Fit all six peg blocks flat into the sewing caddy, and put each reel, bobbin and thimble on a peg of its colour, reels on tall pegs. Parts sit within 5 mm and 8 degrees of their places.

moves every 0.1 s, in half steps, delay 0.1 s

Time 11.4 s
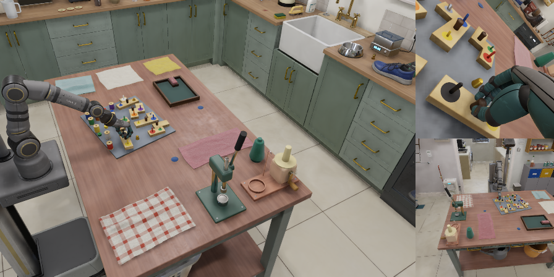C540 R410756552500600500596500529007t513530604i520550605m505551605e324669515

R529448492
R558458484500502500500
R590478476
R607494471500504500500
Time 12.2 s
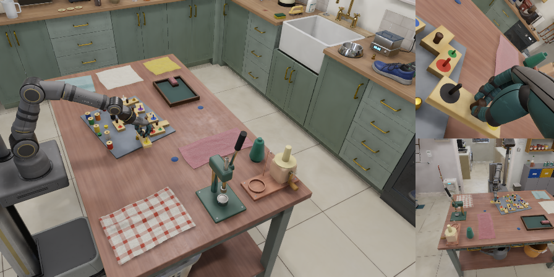C540 R437748545499600500596501527007t513530604i520550605m506550605e338674520

R604520470
R589532474
R556544483
R527552491
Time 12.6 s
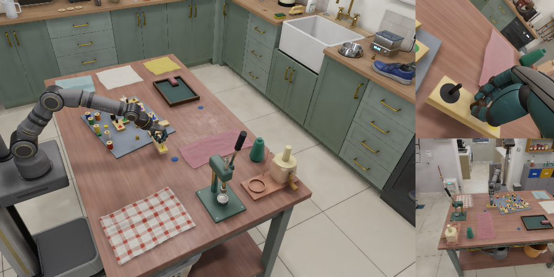C540 R455752540500600500597500526007t513530604i520550605m506550605e354684522

R506546498
R500536500
R500522500
R500516500
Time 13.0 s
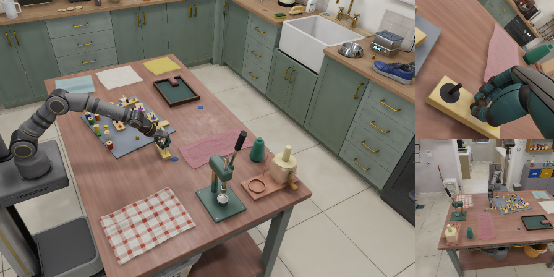C540 R457760539500600500597500526007t513530604i520550605m506550605e358688522

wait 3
R500504500t500507498i500497499m500497499
R500500500t500501500i500501500m500499500
Rt500499500m500501500
Rt500498500i500502500m500502500
Rt500498500i500502500m500502500
R500498500t500498500i500503500m500503500
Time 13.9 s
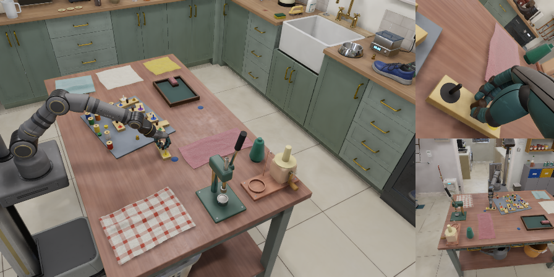C540 R457761539500600500597500526011t513528604i520551605m506552605e359688522

R502488499t500494500i500506500m500506500
R500476500t500494500
R488460507
R473450520
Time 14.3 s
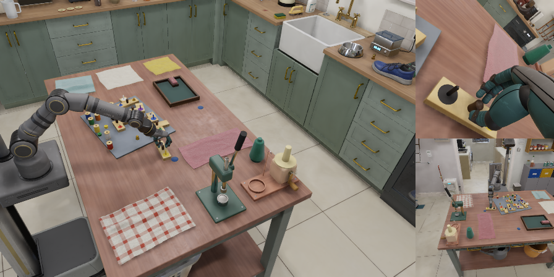C540 R457759539500600500597500526022t513522604i520557605m506557605e358688522

R445454540
R422468558t500499500
R405482569
R402490573498498501500
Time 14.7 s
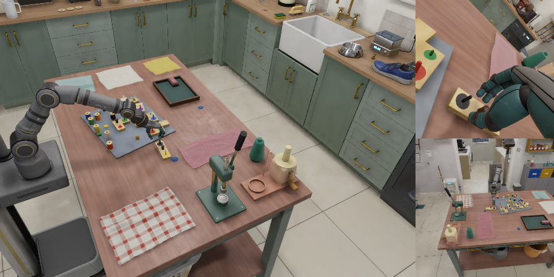C540 R446751547501600500597499526024t513521604i520558605m506558605e350681524

R402492571499498503500
R402492571
R402492571501498502500
R401492574
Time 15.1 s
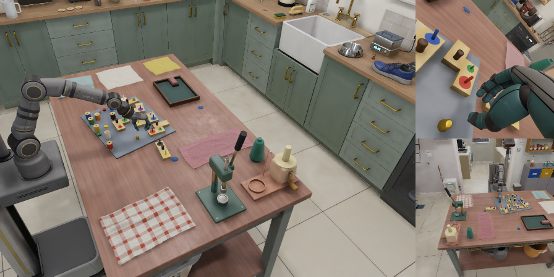C540 R428750561500600500596500527024t512521604i520558605m506558605e336675526

R401492574
R402492573499498503500
R402492573
R404494570
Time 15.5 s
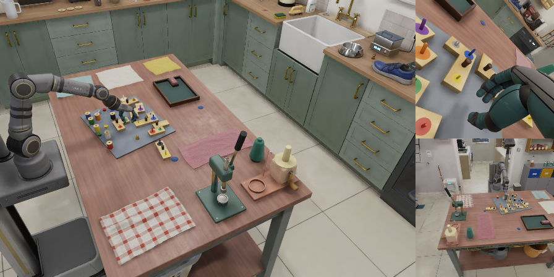C540 R409748574500600500596500528024t512521604i520558605m506558605e326671524

R414502564500498500500
R428510551
R454520534
R477524518
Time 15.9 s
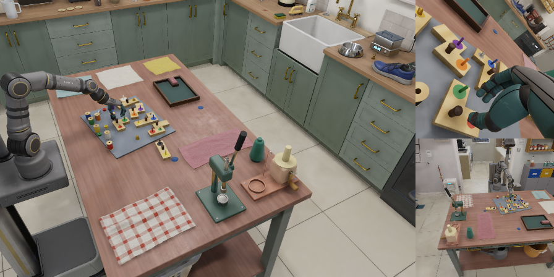C540 R394749585500600499596500529024t512521604i520558605m506558605e321670522

R493520505
hold
hold
hold
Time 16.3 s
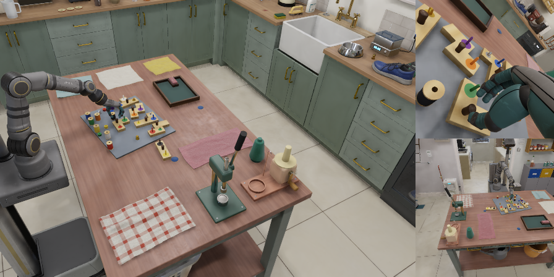C540 R392752586500600500596500529024t512521604i520558605m506558605e321670524

hold
hold
hold
R504498498
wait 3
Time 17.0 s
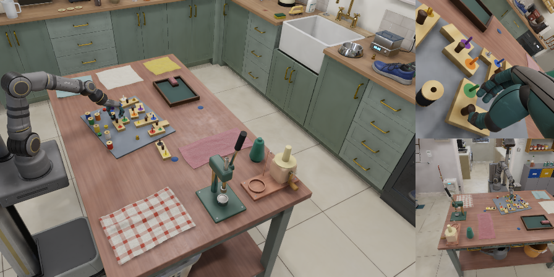C540 R392752586500600500596500529024t512521604i520558605m506558605e321670524

R502506499i500501500
R500514500i500500501
R500524500
R500526500
R502524499502500499500i500500499e496504517
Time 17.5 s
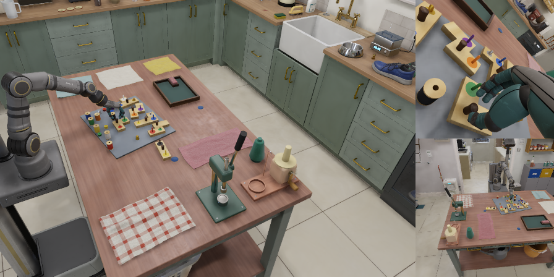C540 R392754586500600499596500529025t512521604i520558606m506558605e321671525

R502518499i500500499
R501512497
hold
hold
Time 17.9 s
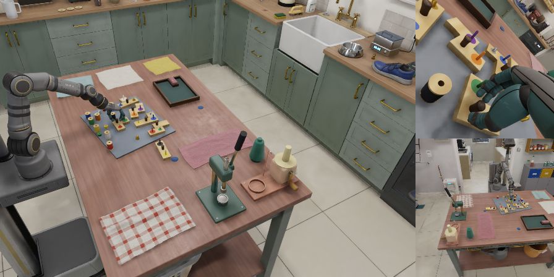C540 R392758587500600500596500529025t512521604i520558605m506558605e320671527

R502498499
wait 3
R502502499t500504500i500496500m500496500
R502506499
Rt500504500i500496500m500496500
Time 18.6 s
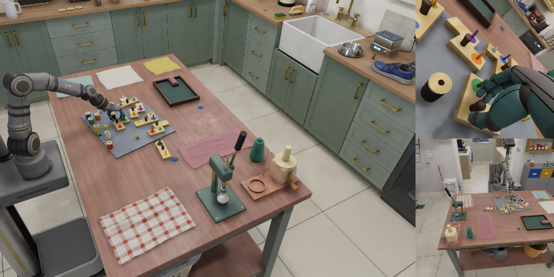C540 R392758586500600500596500529021t513522604i520556605m506556605e320671528

Rt500503500i500496500m500496500
Rt500503500i500496500m500496500
Rt500503500i500496500m500496500
Rt500503500
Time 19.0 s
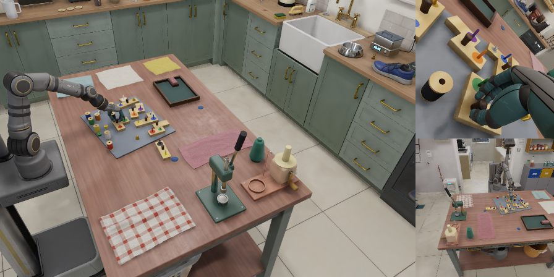C540 R392759586500600500596500529013t513526604i520551605m506552605e320672528

hold
Rt501508498i499497499m500496499
Rt501514495i499494498m499494497
Rt501514495m499493497
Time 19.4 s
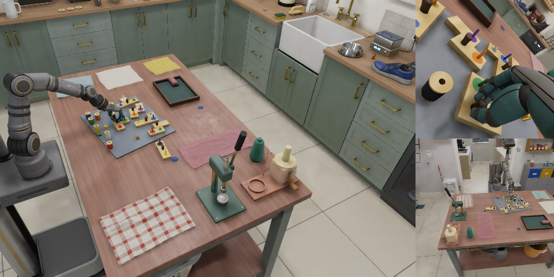C540 R392759586500600500596500529009t513528604i520549605m506550605e320672528

R502498499t501514495i499493498m499492497
R502490499m500492497
R502478499
R502458499
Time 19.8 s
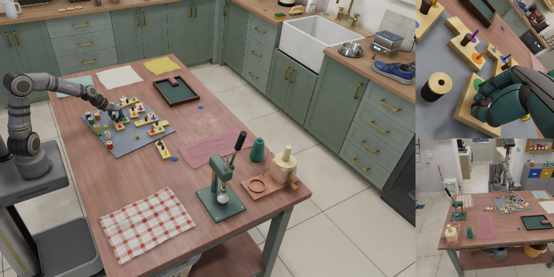C540 R392758586500600500596500529006t513530604i520548605m505549605e320671528

R505442496
R523432488
R549434477
R581452466500502500500
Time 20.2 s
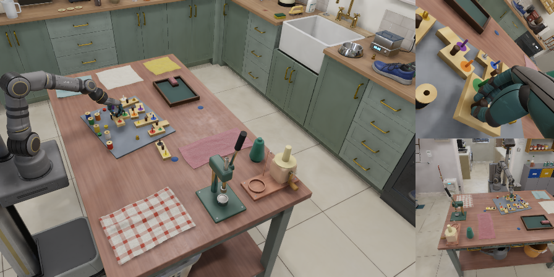C540 R394748585500600500596500529006t513529604i520548605m505550605e320670523

R603474455500504500500
R616492450500504500500
R619498448500504500500
R619500448500504500500
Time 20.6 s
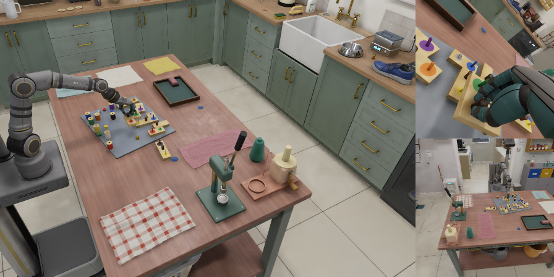C540 R412743578499600500596500527006t513530604i520548605m505550605e325671526

R619500448500504500500
R619500448
R617500449499504498500
R617502447
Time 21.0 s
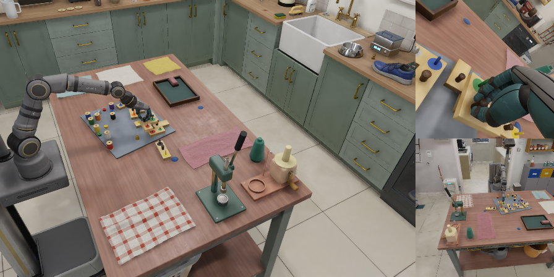C540 R435743569499600500597501525006t513530604i520548605m505550605e337677531

R613508449499504498500
R598530455
R575554467502502499500
R544568482
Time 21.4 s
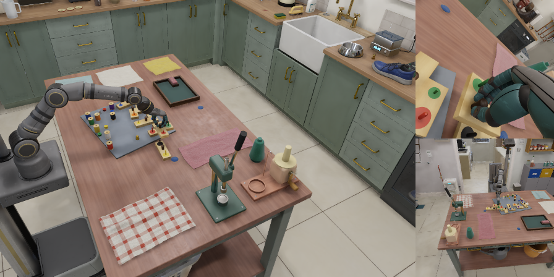C540 R454746560499600499597501523006t513530604i520548605m505550605e353687532

R520566492
R504552498
R498538501
R498524501t500513496m499492496
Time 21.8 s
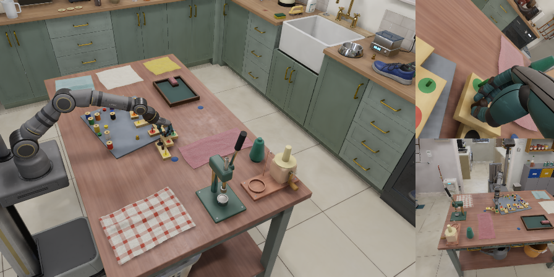C540 R458758558499600500597501522006t513530604i520548605m505550605e359693532

R497520499
R499516498
hold
hold
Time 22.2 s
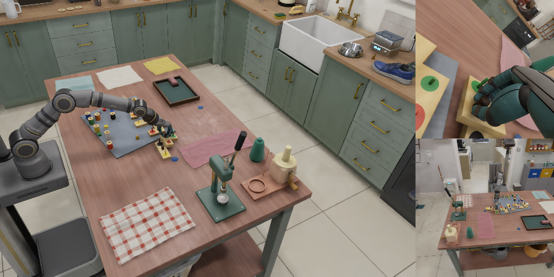C540 R458759559500600501597500522005t513531603i520548605m504550605e360693532

R499514498500500500500
R498516496503500497500t499510496i498493497m500491496
R496518495505500491500
R495522493509500485500
R504500498500500500500
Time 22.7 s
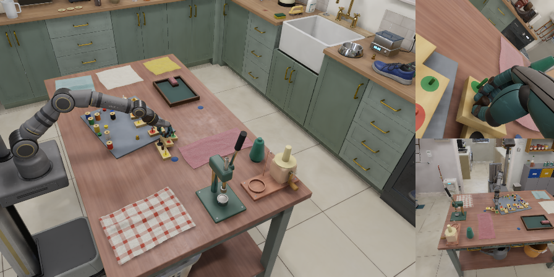C540 R458759559503600503597497522005t513531603i520549605m504550605e359692532

R506500500t501511496m500493497
hold
hold
hold
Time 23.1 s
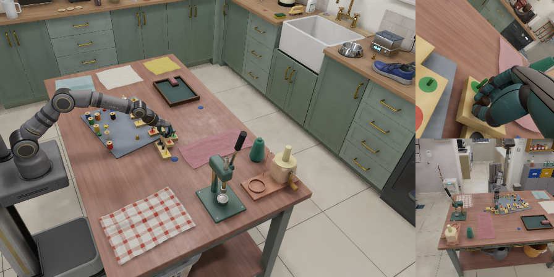C540 R459759559503600503597497523005t514531603i520549605m504550605e359692532

hold
R501500502501502497500t500510497i499495498m500494497
R501498502t500504499i500498499m500498499
Rt500499500i500501500m500501500
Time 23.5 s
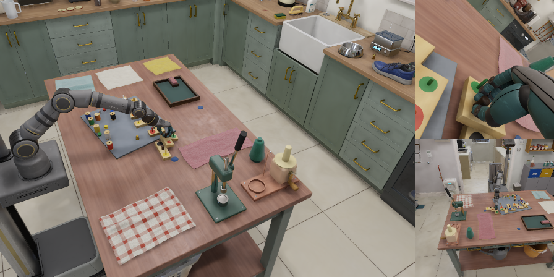C540 R459759559503600503597496522005t514531603i520549605m504550605e359692532

Rt500499500i500501500m500501500
Rt500498500i500502500m500501500
R499496498t500498500i500502500m500502500
R499488498t500494500i500506500m500506500
